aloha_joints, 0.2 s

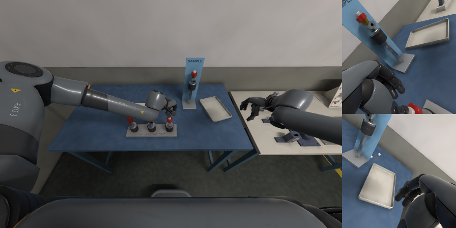R joints -20 103 -5 124 54 -33 54, 499 -400 224, 0 1 -100, 100 -1 0, 55, tips 17 11 124, 27 82 125, 6 82 125, -13 40 66. L joints 86 49 -110 111 34 -39 85, 547 -1 161, 0 0 -100, -87 50 1, 22, tips 16 -28 123, 25 -67 125, 6 -66 125, -13 -41 66. Torso joints 799. Base. Head 0 52. Camera 122 0 697, 62 0 -79, 0 -100 0
[1.502, 0.859, -1.917, 1.946, 0.596, -0.680, 1.477, 0.23, 0.016, -0.028, 0.123, 0.025, -0.067, 0.125, 0.006, -0.066, 0.125, -0.013, -0.041, 0.066, -0.353, 1.801, -0.090, 2.165, 0.951, -0.576, 0.946, 0.57, 0.017, 0.011, 0.124, 0.027, 0.082, 0.125, 0.006, 0.082, 0.125, -0.013, 0.040, 0.066, 0.799, 0.000, 0.000, 0.000, 0.000, 0.907]

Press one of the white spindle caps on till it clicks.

[1.477, 0.849, -1.921, 1.926, 0.566, -0.676, 1.488, 0.24, 0.017, -0.027, 0.123, 0.026, -0.067, 0.125, 0.006, -0.066, 0.125, -0.013, -0.041, 0.066, -0.287, 1.795, -0.149, 2.160, 0.961, -0.585, 0.935, 0.57, 0.016, 0.011, 0.124, 0.027, 0.082, 0.125, 0.006, 0.082, 0.125, -0.013, 0.040, 0.067, 0.798, 0.000, 0.000, 0.000, -0.001, 0.907]
